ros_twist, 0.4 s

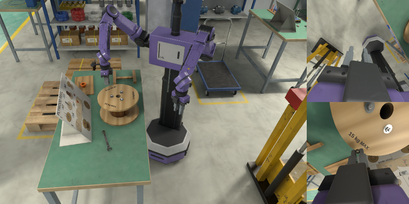R 447 -344 1054, -1 -1 -100, 94 35 -1, 12. L 572 213 1114, 0 0 -100, -44 -90 0, 28. Base. Camera 1500 407 1981, -71 -27 -66, -38 92 3

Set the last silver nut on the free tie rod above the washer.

right_twist: {linear: {x: 0.088, y: 0.170, z: 0.063}, angular: {x: 0.00, y: 0.00, z: 1.65}}
right_gripper: {position: 0.000}
left_twist: {linear: {x: 0.000, y: 0.000, z: 0.000}, angular: {x: 0.00, y: 0.00, z: 0.00}}
left_gripper: {position: 0.028}
cmd_vel: {linear: {x: 0.000, y: 0.000}, angular: {z: 0.000}}
